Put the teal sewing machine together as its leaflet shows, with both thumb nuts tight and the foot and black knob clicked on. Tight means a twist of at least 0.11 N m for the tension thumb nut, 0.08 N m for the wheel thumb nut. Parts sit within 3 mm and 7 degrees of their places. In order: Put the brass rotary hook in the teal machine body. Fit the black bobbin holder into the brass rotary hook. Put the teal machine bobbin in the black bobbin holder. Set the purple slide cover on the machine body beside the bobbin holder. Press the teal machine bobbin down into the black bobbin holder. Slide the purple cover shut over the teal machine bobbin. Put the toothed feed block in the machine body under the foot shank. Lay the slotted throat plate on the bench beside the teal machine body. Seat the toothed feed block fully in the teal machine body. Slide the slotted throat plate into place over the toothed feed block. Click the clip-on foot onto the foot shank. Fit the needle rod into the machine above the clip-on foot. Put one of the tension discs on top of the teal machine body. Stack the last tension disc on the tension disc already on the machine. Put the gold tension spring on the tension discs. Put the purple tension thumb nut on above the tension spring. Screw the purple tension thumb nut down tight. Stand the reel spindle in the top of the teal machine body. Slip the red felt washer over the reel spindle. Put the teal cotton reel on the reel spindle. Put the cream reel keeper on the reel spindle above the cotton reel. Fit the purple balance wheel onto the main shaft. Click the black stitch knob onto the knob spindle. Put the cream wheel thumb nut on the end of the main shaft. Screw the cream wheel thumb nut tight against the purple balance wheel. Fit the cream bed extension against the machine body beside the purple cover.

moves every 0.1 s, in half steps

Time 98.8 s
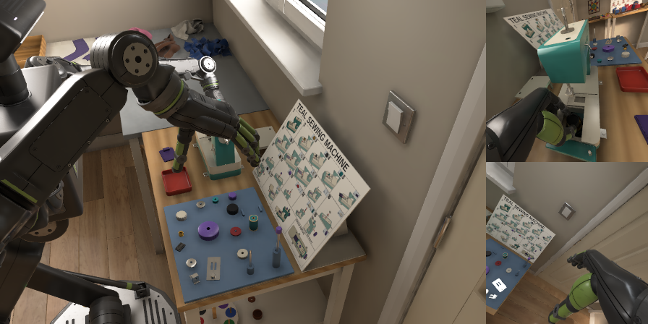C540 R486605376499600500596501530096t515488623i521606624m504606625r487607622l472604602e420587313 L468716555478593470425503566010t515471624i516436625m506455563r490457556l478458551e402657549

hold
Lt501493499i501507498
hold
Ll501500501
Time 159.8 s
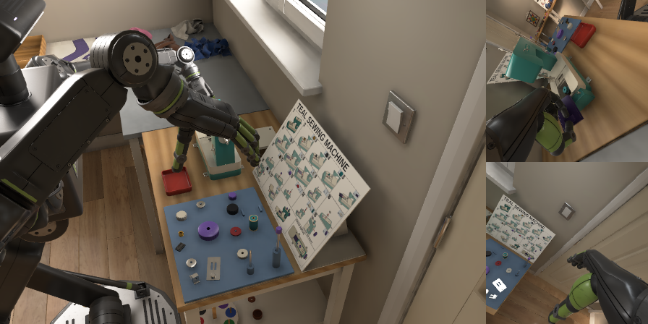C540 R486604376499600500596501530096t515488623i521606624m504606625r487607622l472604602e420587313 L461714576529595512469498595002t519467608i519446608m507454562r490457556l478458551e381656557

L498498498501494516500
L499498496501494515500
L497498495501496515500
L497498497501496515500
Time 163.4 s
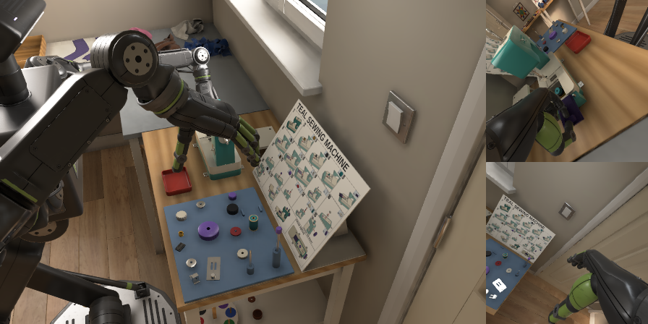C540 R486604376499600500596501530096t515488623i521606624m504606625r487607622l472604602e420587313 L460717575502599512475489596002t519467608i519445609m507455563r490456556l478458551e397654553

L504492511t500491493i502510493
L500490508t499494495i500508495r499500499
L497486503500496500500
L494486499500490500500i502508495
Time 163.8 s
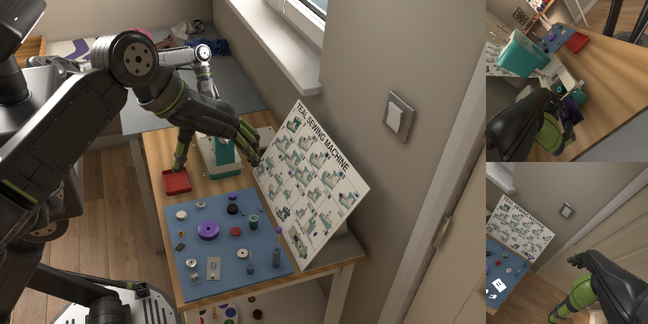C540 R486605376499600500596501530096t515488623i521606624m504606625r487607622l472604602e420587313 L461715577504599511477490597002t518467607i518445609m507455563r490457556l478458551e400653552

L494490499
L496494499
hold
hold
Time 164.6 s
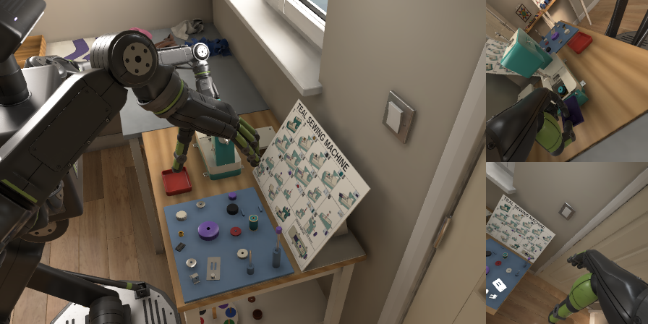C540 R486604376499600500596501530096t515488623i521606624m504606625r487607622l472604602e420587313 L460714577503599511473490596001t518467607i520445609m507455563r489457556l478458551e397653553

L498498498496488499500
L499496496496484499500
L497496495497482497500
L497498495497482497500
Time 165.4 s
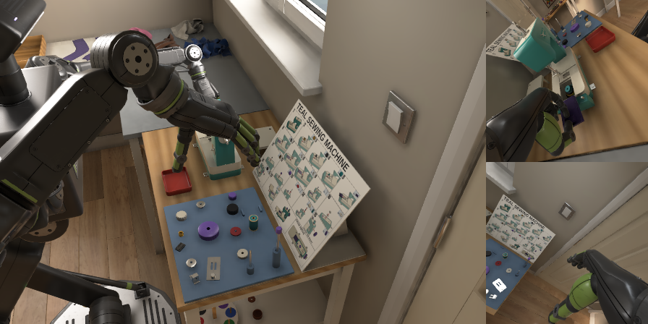C540 R486605376499600500596501530096t515488623i521606624m504606625r487607622l472604602e420587313 L460714575503600506450497586001t518467607i520445609m507455563r489457556l478458551e389655555

L498504498
L498508498500498500500
L500508498
L496504499
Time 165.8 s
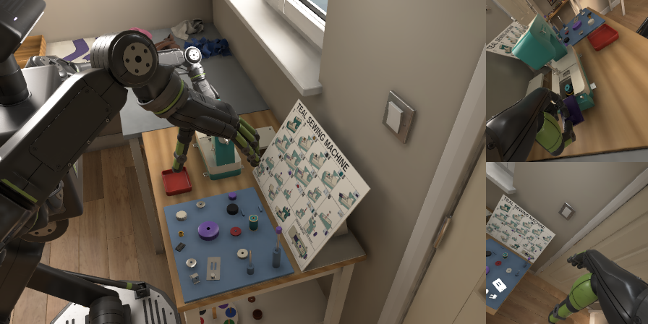C540 R486605376499600500596501530096t515488623i521606624m504606625r487607622l472604602e420587313 L460716575503600505448498585002t518467607i520445609m507455563r489457556l478458551e388656555

L492500498500500502500
L491498496497502503500
L491498496
L495500497499504504500
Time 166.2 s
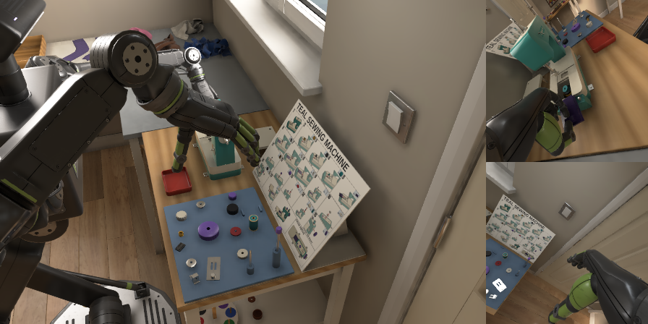C540 R486604376499600500596501530096t515488623i521606624m504606625r487607622l472604602e420587313 L459717575502600504449498586002t518467607i520445609m507455563r489457556l478458551e388656555

L500500498499508504500
L505498497499512504500
L507498497499512504500
L507498497499512504500
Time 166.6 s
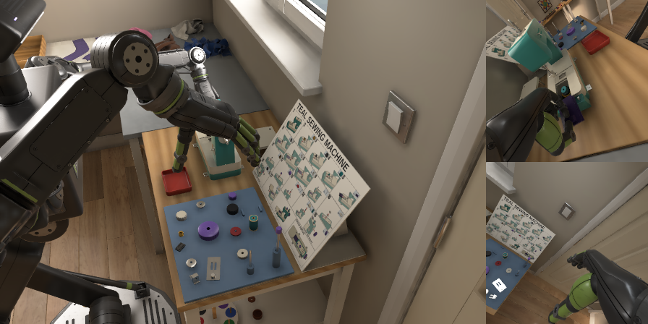C540 R486605376499600500596501530096t515488623i521606624m504606625r487607622l472604602e420587313 L460717574499600503455497589002t518467607i520445608m507455563r489457556l478458551e394656553

L505498495500512502500
L505498495498512500500
L505498497498512500500
L505498495500508498500
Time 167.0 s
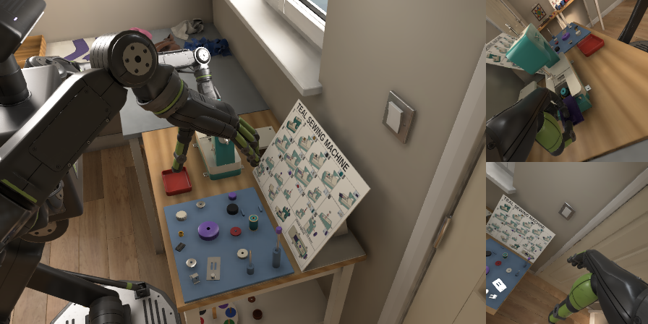C540 R486604376499600500596501530096t515488623i521606624m504606625r487607622l472604602e420587313 L461717574499600502464498593002t518467607i520445608m507455563r489457556l478458551e401654551

L502496492500502498500
L500496490501498496500
L500496490501496494500
L500496490
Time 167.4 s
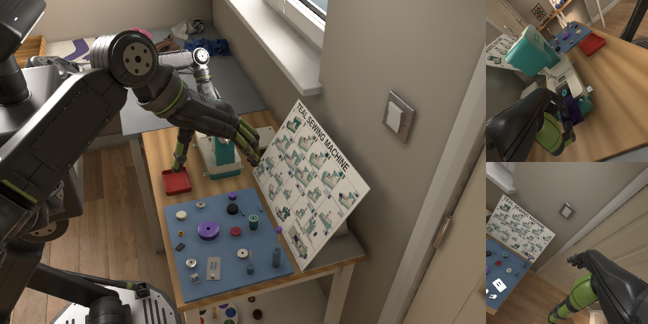C540 R485604376499600500596501530096t515488623i521606624m504606625r487607622l472604602e420587313 L462717572502600503463498593002t518467607i520445608m507455563r489457556l478458551e397656552

L503496488498498498500
L503496488
L503498488
L501498488
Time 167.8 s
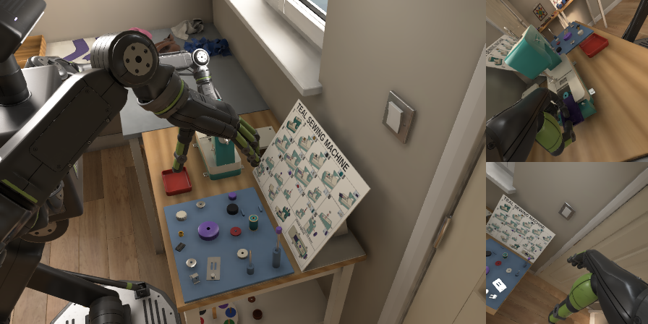C540 R486605376499600500596501530096t515488623i521606624m504606625r487607622l472604602e420587313 L463717569502600502462499593002t518467607i520445609m507455563r489457556l478458551e395656552

L501498488
L503498488
L503498488
L498498500t499493495i501510493
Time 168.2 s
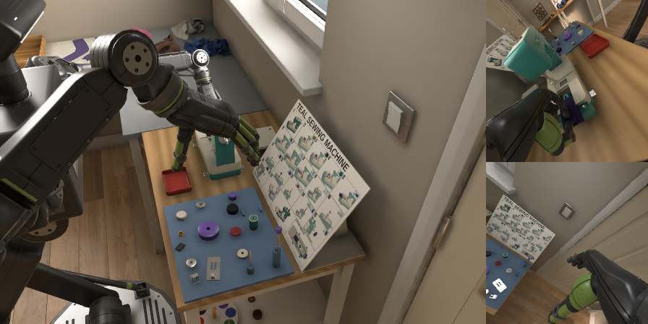C540 R485604376499600500595501530096t515488623i521606624m504606625r487607622l472604602e420587313 L463717568502600502462499593002t518468608i520446608m507455563r489457556l478458551e394657553

Lt500491494i501511493
hold
hold
hold
hold
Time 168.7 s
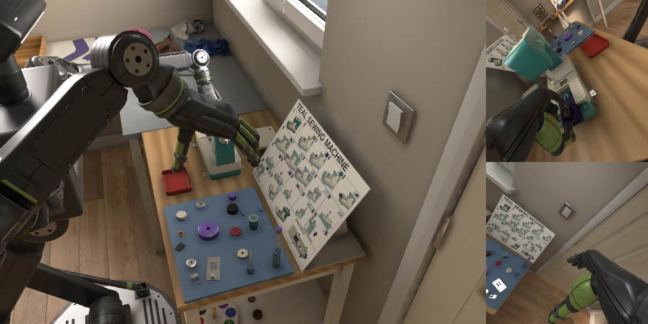C540 R486604376499600500596501530096t515488623i521606624m504606625r487607622l472604602e420587313 L463717568502600502462499593002t518467608i522446608m507455563r489457556l478458551e395657552

L498498498t500490493
L499498494500500500500t500488492i500513491
L502498490t500487491i500514490
L503498486t501486491i501515490
L505498485i502515489
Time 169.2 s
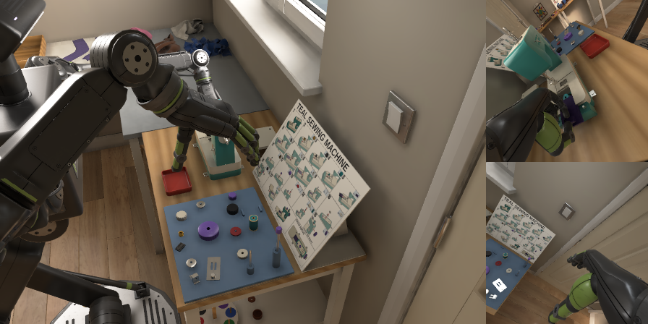C540 R485604376499600500595501530096t515488623i521606624m504606625r487607622l472604602e420587313 L463717568502600502462499592002t517467608i520446608m507455563r489457556l478458551e394657553

L500498500
L500498500
hold
hold
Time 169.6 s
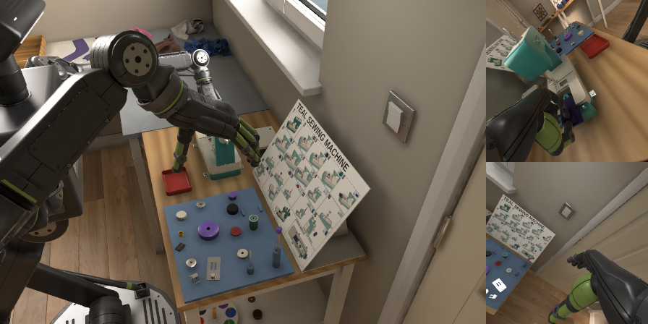C540 R486605376499600500596501530096t515488623i521606624m504606625r487607622l472604602e420587313 L463716568502600502462499593002t517467608i519446609m507455563r489457556l478458551e395657552

hold
hold
L499498504500498500500
L496496509
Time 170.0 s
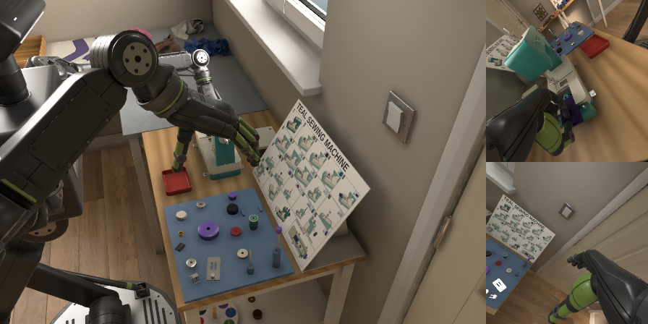C540 R486604376499600500596501530096t515488623i521606624m504606625r487607622l472604602e420587313 L463716568502600502462499593002t517467608i520446609m507455563r489457556l478458551e395657552

L493496513
L493496513t503490493i502512492
Lt502494495i501508495m500499499
L498498502
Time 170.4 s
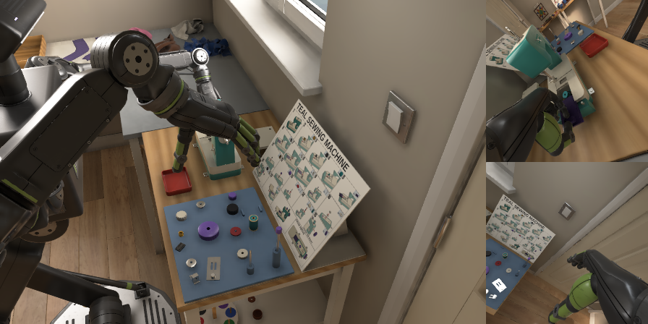C540 R486605376499600500596501530096t515488623i521606624m504606625r487607622l472604602e420587313 L462716571502600502462499592002t517467608i519446609m507455563r489457556l478458551e395656552

hold
hold
Lt501496496i501506496
Lt500498499i500502499
Lt500501500i500499500
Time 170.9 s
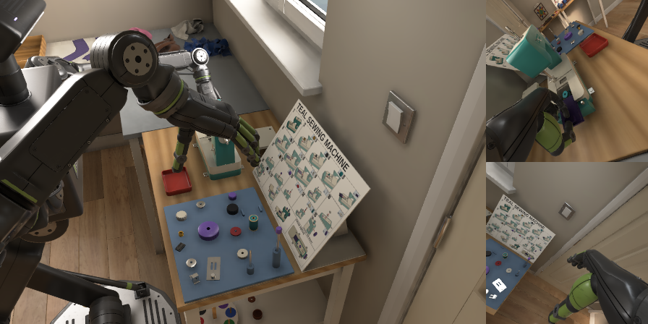C540 R486604376499600500596501530096t515488623i521606624m504606625r487607622l472604602e420587313 L462716571502600502462499592002t518467608i519445609m507454562r489457556l478458551e396656552

Lt500504500i500497500
Lt500506500i500494500
Lt500506499i499489499m500501505r500502504l500502504
Lt500501499i498492499m500502507r500501503l500501503
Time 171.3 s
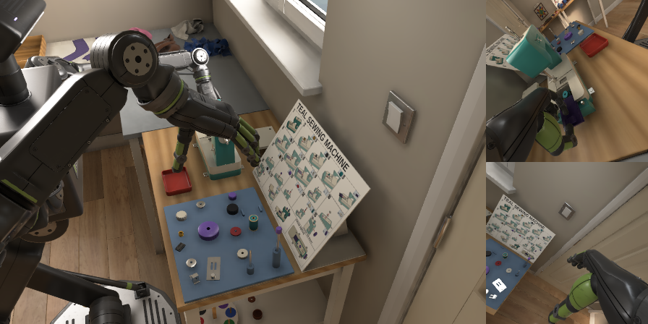C540 R486605376499600500596501530096t515488623i521606624m504606625r487607622l472604602e420587313 L462716571502600502462499592012t518474607i519437608m507455564r489458558l478459553e396656552

Lm500500507r501502506l501502506
L498496500i499499500m500500506r500501503l501500503
L498490502m500500505r501503504l500500503
L498482502m500501504r500502503l500500502
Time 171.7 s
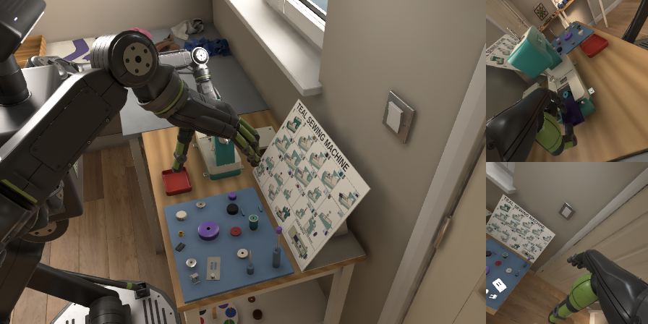C540 R486605376499600500596501530096t515488623i521606624m504606625r487607622l472604602e420587313 L462716571502600502462499592012t518472607i518435608m507456571r490459562l478460557e395656553

L498478500t500499500m500501503r500501503
L498478500
L498480500l501500501
L498482502r500499501
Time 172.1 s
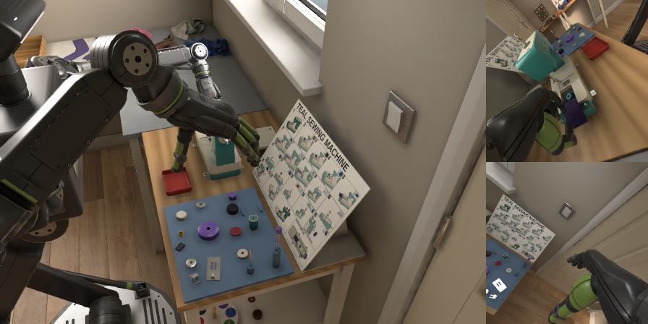C540 R486604376499600500596501530096t515488623i521606624m504606625r487607622l472604602e420587313 L462712571502600502462499592010t518471607i518435608m507457574r490460565l478460558e394655554

L498488502r500499501
L498494500l500501501
Lr500500501
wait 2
Lt500503504i499496506
Lt500514513i497484515
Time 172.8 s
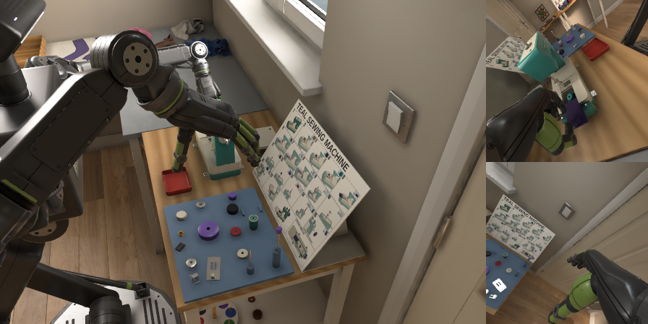C540 R486605376499600500596501530096t515488623i521606624m504606625r487607622l472604602e420587313 L462710571502600502462499592011t518471607i517434609m507457574r490460566l479461560e394654554

Lt500526517i497469516
Lt499534512i499466509
Lt500527505
Lt498516500i501489499
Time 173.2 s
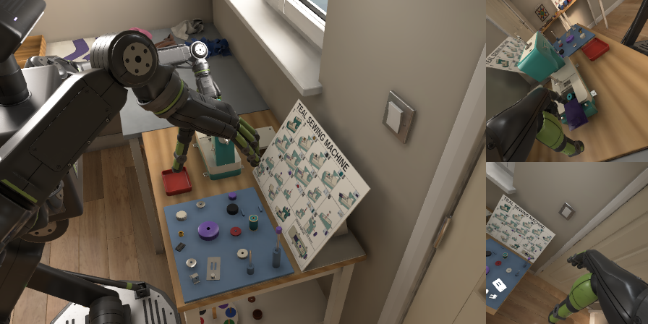C540 R486605376499600500596501530096t515488623i521606624m504606625r487607622l472604602e420587313 L462710571502600502462499592063t517505624i515397624m507457574r490460566l479461560e394654554

Lt498507499
hold
L498496498t499495501i500505502
L502496492497494503500t499496501i500505501
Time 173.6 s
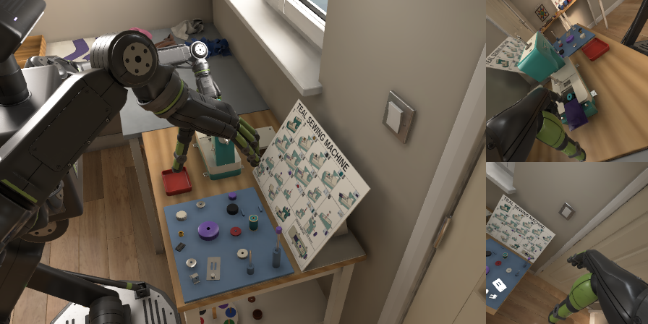C540 R486604376499600500596501530096t515488623i521606624m504606625r487607622l472604602e420587313 L462710571502600502462499592069t515511624i515396624m507457574r490460566l479461560e394654554

L503498486494488509500t500495501i500505501
L505498477491482512500t500495500i500505500
L504496472490478516500t500495500i500505500
L504496470488476516500t500496500i500505500
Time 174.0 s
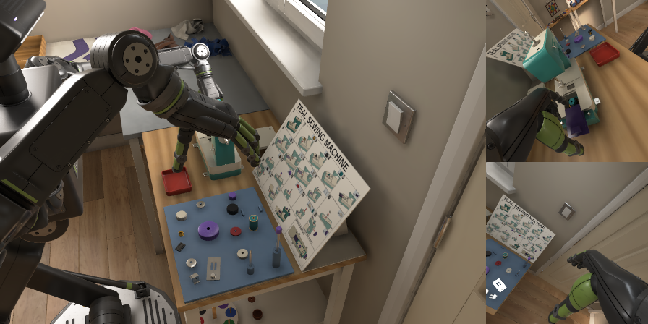C540 R486605376499600500596501530096t515488623i521606624m504606625r487607622l472604602e420587313 L463710567493600496450500587058t515503624i515404625m507457574r490460566l479461560e395655553

L507498469486476515500t500495500i500505500
L507498469486474517500t500495500i500505500
L507498469488474518500t500495500i500505500
L504498470488476516500t500496500i500505500
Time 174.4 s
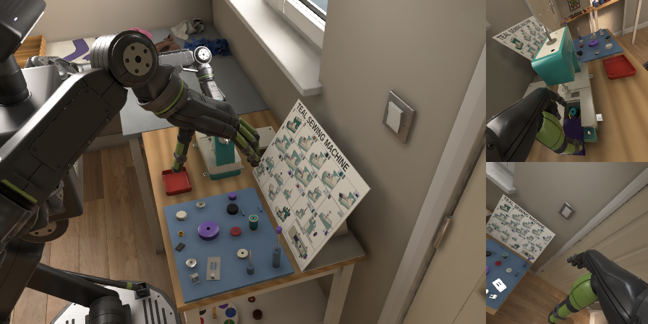C540 R486605376499600500596501530096t515488623i521606624m504606625r487607622l472604602e420587313 L464710560482597484434501576049t515498624i515410625m507457574r490460566l479461560e395657552

L504500472489478514500t500496500i500505500
L505506477494486511500t500496500i500505500
L506510481497492505500t500496500i500505500
L504508489t500496500i500505500
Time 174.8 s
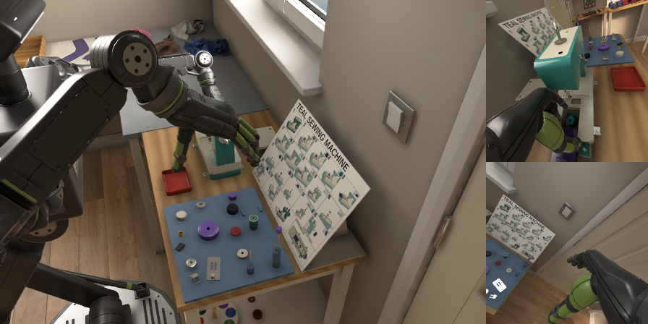C540 R486604376499600500596501530096t515488623i521606624m504606625r487607622l472604602e420587313 L465712555476594476426499567041t515493624i515417625m507457574r490460566l479461560e395659552

Lt500496500i500505500
L501498496500502500500t500496500i500505500
Lt500496500i500505500
Lt500496500i500505500
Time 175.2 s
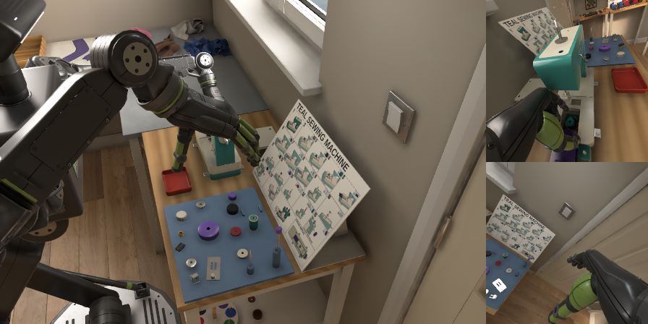C540 R486604376499600500596501530096t515488623i521606624m504606625r487607622l472604602e420587313 L465712554476594475426499567033t515489624i515424625m507457574r490460566l479461560e396659551

Lt500496500i500505500
Lt500496500i500505500
Lt500496500i500505500
Lt500495500i500505500
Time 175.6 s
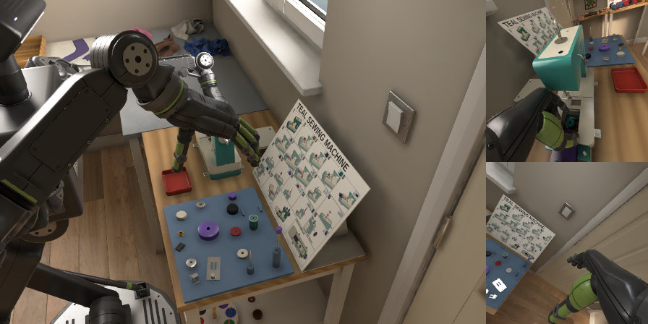C540 R486605376499600500596501530096t515488623i521606624m504606625r487607622l472604602e420587313 L466712554476594475426499567026t515484624i515430626m507457574r490460566l479461560e396659551

Lt500495500i500505500
Lt500495500i500505500
Lt500495500i500505500
Lt500495500i500506500
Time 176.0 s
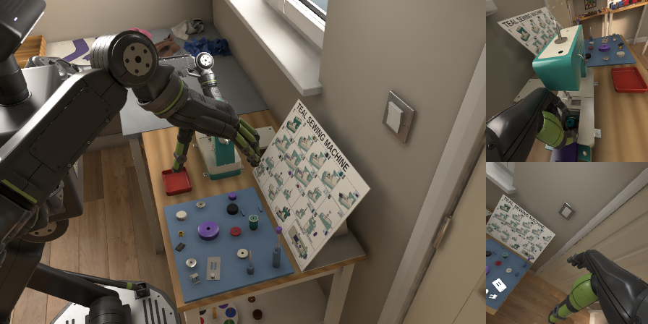C540 R486605376499600500596501530096t515488623i521606624m504606625r487607622l472604602e420587313 L466712554476594475426499567017t515479625i515435626m507457574r490460566l479461560e396659551

Lt499495500i500506500
Lt499495500i500506500
Lt500495500i501506500
Lt500495500i501506500
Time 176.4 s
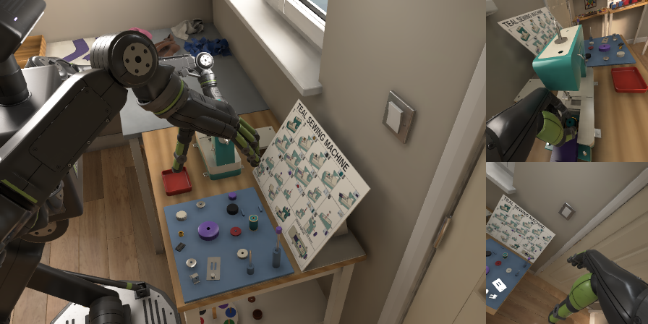C540 R486605376499600500596501530096t515488623i521606624m504606625r487607622l472604602e420587313 L466712554476594475426499567009t515474625i516442626m507457574r490460566l479461560e396659551

Lt500494500i501506500
Lt500494500i501505500
Lt500494500i500504499
Lt500494500
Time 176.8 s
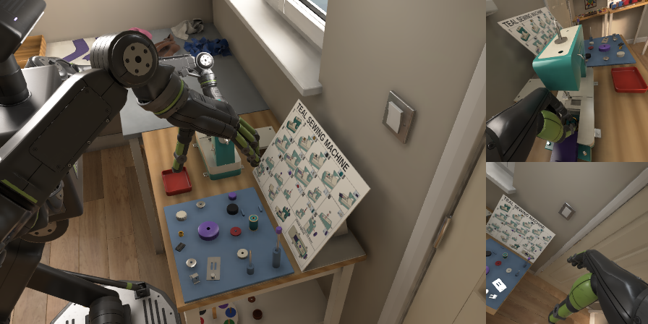C540 R486605376499600500596501530096t515488623i521606624m504606625r487607622l472604602e420587313 L466712554476594475426499567000t515466625i517449626m507457574r490460566l479461560e396659551

Lt500494500
L500502498t500494500
L501504496t500494500
L498506498t501494498i501505499r500500499
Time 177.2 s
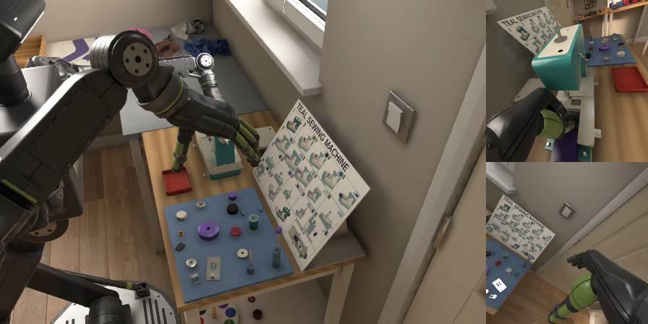C540 R486605376499600500596501530096t515488623i521606624m504606625r487607622l472604602e420587313 L466713554476594475426499567000t515461625i517448626m507457574r490460566l479461560e396659551

L498506500t502485494i503515494m500500497r500500498l500499498
L498504500t503476489i505525489r500500497l501500497
L498504500t503472486i505528485m500500497r500500497l501499497
L498506500m500500497r500500497l501499497
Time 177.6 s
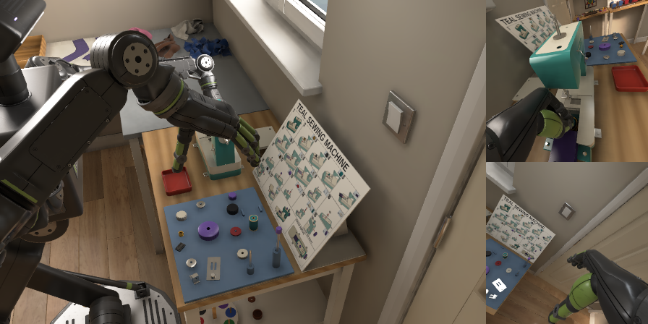C540 R486605376499600500596501530096t515488623i521606624m504606625r487607622l472604602e420587313 L466714554476594475426499567000t514458624i518450625m507457572r490460564l479461558e396660550

L498506500t503485495i502514494m500500497r500500497l501500498
L498504500t506476489i505523488m500500497r500500497l500500498
L498502500t506472487i505527486m500500497r500500497l500500498
L498498500m500500497l500500498
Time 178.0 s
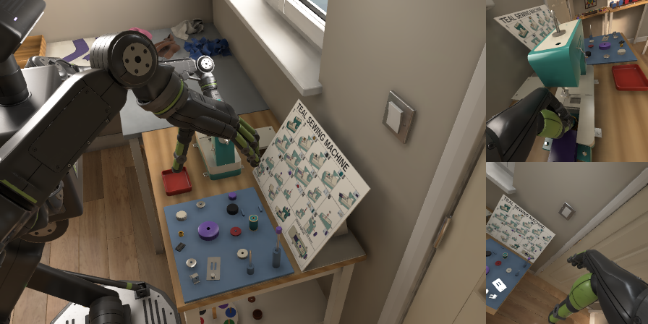C540 R486605376499600500596501530096t515488623i521606624m504606625r487607622l472604602e420587313 L466715554476594475426499567000t512459624i517451625m507457568r490460560l479460555e397660550

Lm500500497r500499497l500499498
Lt504500501i499497501m500499500r500498500l500499500
Lm500500504r500499503l500500503
Lm500500506r500500505l500501505
